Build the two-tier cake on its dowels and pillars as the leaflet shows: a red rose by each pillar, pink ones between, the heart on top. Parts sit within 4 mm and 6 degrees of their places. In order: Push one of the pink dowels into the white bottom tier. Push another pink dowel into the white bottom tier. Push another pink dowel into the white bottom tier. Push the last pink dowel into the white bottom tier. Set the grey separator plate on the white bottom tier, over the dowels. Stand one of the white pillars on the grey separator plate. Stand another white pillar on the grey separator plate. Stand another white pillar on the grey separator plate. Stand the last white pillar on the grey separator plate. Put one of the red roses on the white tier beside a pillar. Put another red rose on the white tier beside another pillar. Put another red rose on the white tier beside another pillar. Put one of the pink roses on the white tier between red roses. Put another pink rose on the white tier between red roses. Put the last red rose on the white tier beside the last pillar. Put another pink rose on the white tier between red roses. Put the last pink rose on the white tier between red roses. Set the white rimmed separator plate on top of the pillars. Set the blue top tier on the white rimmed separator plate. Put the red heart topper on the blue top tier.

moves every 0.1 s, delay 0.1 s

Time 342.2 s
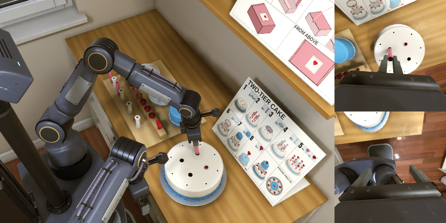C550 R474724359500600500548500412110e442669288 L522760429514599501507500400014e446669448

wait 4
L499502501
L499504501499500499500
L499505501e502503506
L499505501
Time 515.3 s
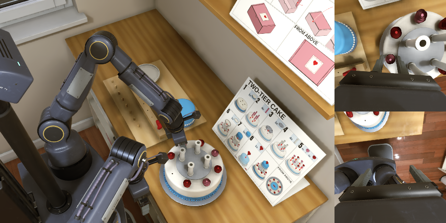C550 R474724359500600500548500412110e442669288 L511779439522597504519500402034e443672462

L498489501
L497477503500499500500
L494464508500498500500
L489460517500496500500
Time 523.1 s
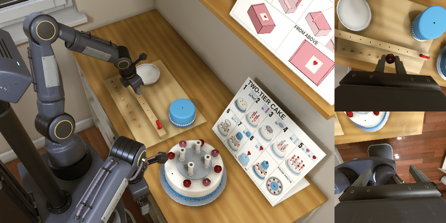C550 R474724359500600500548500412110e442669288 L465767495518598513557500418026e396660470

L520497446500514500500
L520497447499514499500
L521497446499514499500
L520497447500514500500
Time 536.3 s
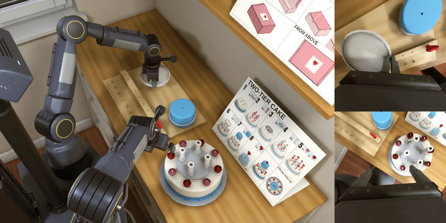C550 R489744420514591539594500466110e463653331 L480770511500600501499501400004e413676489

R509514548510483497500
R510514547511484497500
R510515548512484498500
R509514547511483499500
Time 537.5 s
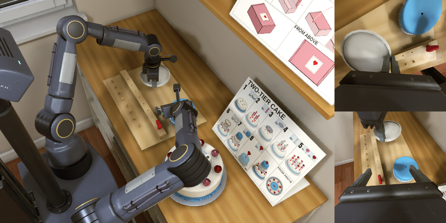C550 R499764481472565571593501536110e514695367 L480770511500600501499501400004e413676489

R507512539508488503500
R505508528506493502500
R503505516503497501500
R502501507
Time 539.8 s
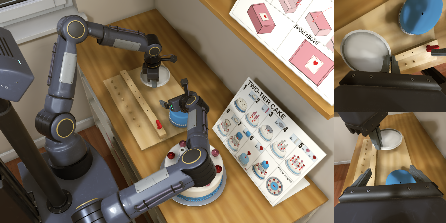C550 R501767490465560571590500545110e517704372 L480770511500600500499500400004e413676489

R490481452489512496500 L501497492500503500500
R490479449488513496500 L503495484500506500500
R491479447487513496500 L507492470500510500500
R490479447486513497500 L510488458501514500500
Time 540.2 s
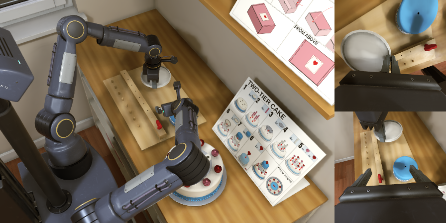C550 R498759470481573566596500528110e503677361 L481769507500600500494500400004e413674488

R489479446486513497500 L511487449501518500500
R489479446486513498500 L512486446500519500500
R489479446486513499500 L512486446499519500500
R489480447486513500500 L512487447500519500500
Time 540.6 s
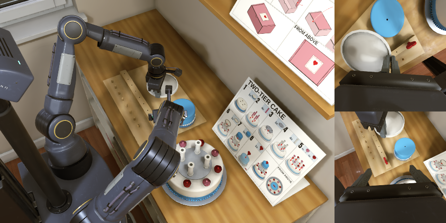C550 R494750448496585553600500508110e484660348 L486764486500600501469500405004e416671482

R488479447486513500500 L512487448500519500500
R488479447485513501500 L512487446500519500500
R488479447485512501500 L512487447500519499500e516501493
R487478446485513502500 L512486446500519499500
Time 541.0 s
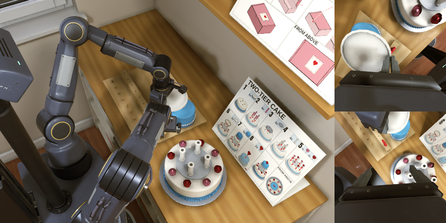C550 R490742426504594535599500489110e470654334 L492759464500600500444500417004e422670478

R487478447486513503500 L511487448499518500500
R486478446486513504500 L512486447499519500500
R486478447487512504500 L512487447500519500500
R486478448487512504500 L512487448500519500500
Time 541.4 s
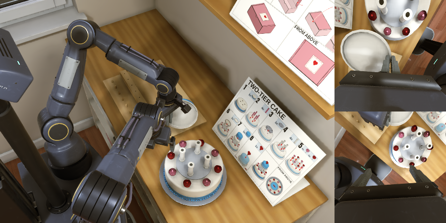C550 R485734407505598518596500472110e462654324 L497754445500600500425500433004e429670475

R487479451488511504500 L512488446500519500500
R488482458491509504500 L512491448500518499500
R491487471494505503500 L510498453500517499500
R494491482496502502500 L508504461500515500500
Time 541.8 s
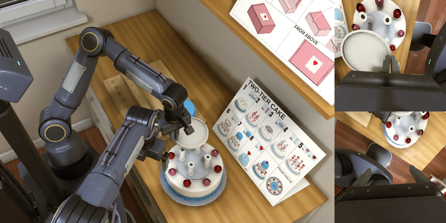C550 R480726385501600503590500456110e453656310 L503750421500600500409500459004e443673465

R496495492 L505509475500509500500e519511490
L502510488500504499500
L499507497499501499500
L499502500
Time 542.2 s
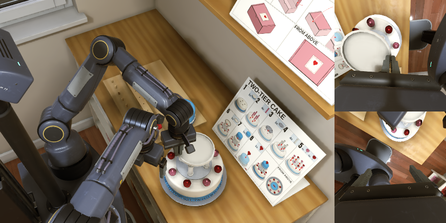C550 R480724382500600500590500456110e452657309 L505753412500600500405500470004e448676462

hold
L499499500
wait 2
R499500501
R498500501 L498499501
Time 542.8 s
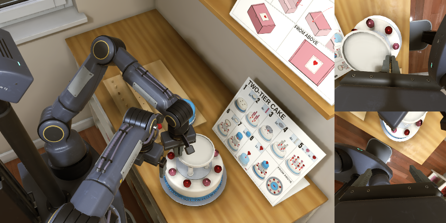C550 R480724382500600500590500456110e452657310 L505754412500600500405500470004e448676462

hold
hold
hold
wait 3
L500503501
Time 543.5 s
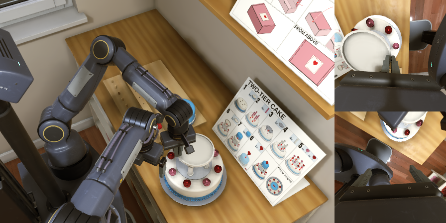C550 R479724382500600500590500456110e452657310 L505754412500600500405500470004e448676462

L500506502500500499500
L500508502
L500508501500500498500
L500508501
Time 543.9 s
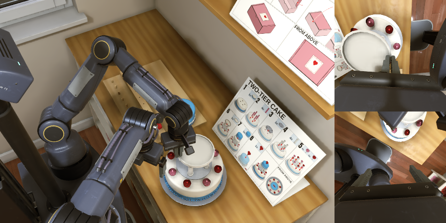C550 R479724382500600500590500456110e452657310 L506756412501600500405501469004e448677463

L499507500
L499507500
L499507500
hold
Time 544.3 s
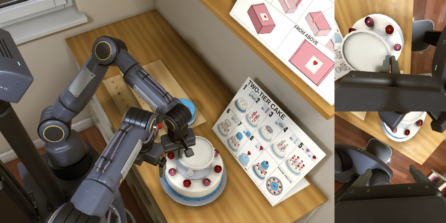C550 R479724382500600500590500456110e452657310 L506760413502600500405502470004e449677463

hold
L499500500
hold
hold
L499500500500500500500
hold
hold
L499500500500500500512
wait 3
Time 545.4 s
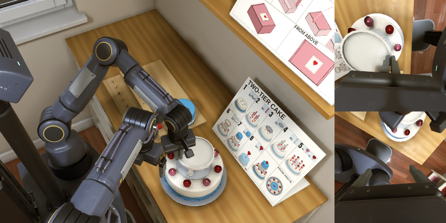C550 R479724382500600500590500456110e452657310 L506761413501600500405501470005e449678463

hold
hold
R500500502500499499460 L499495501
R502502504499497498460 L500489502500499500500
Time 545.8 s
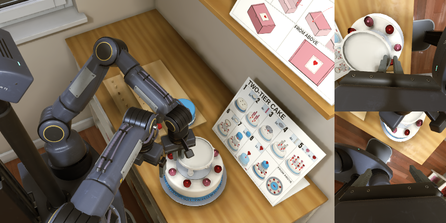C550 R480724383500600500590500456110e452657310 L506760413501600500405501470016e449678463

R506505508498494496460 L507483508500497500500
R511509512497490493500 L516479518500493500500
R515511516497486492460 L525483529500489500500
R516513519497484491460 L531491536500485500500
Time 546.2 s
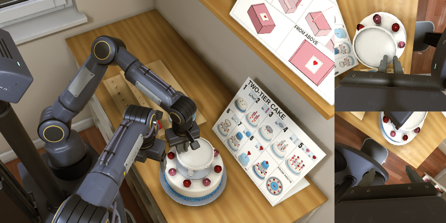C550 R484728387509600497595491469074e457655316 L512753420501600500408501461016e448677464

R517513519498484490460 L527499536500483500500
R517513518498484489460 L518501531500482500500
R516512518499484489460 L507501523500481500500
R516512518500484489460 L498501517500481500500
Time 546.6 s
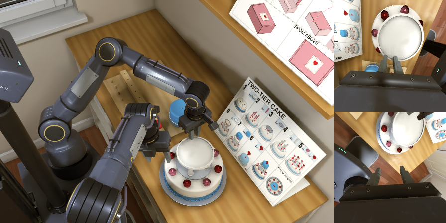C550 R492734396524597498597476493040e462654324 L521753433501600500421500438016e450680465

R517512516500484489460 L490501512500481500500e491496507
R519512513501484489500 L484501507500481500500
R520512510501485490500 L479501503500482500500
R521512506502485490500 L474501501500482500500
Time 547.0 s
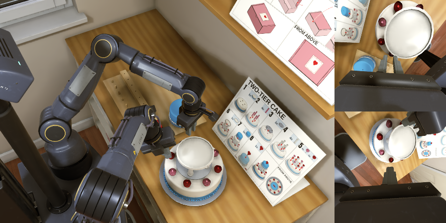C550 R499738401537593505592463512000e464654327 L516754436501600500439500421016e447678467

R522512501503484489500 L471501499500481500500
R524511494503484489500 L469501497500481500500
R527511487503485490500 L467501496499481501500
R528512482504486492500 L465501498499481501500
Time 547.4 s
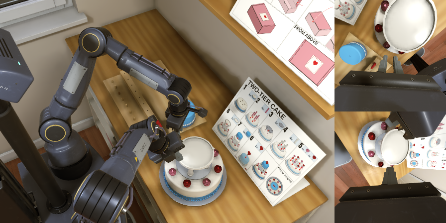C550 R510744400548586519579448532000e464654324 L503755436501600500465500406016e436670468

R525511483503490494500 L464500502500482501500
R517509490502494496500 L465498507500484500500
R510506496 L471497511500488500500
L480497511
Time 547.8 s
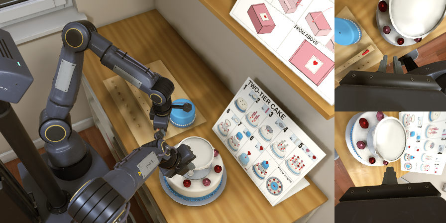C550 R518748396551582527572443538000e463654322 L489754438501600500488500401016e423664468

L492498510500499501484
L505498511501503500500
L518499516504507499500
L529498522507511499500e520511505
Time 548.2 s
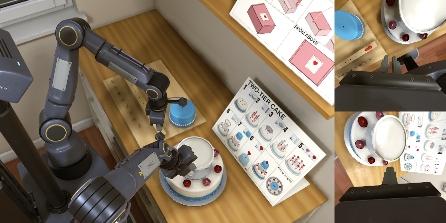C550 R519748396551582527573443538000e463654322 L491754443501600502484502401000e423664469

L532498524509514498500
L531498523510516497500
L524498517511517496500
L518497511511517495500
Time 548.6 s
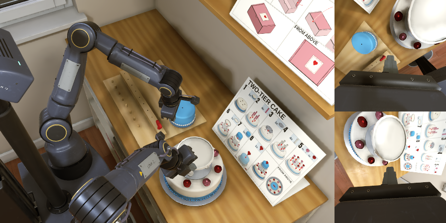C550 R519748396551582527573443538000e463654322 L503753453506599515464516408000e430668469

L511497505510517494500
L505497500509517494500
L499497495509517494500
L494497489509517493500
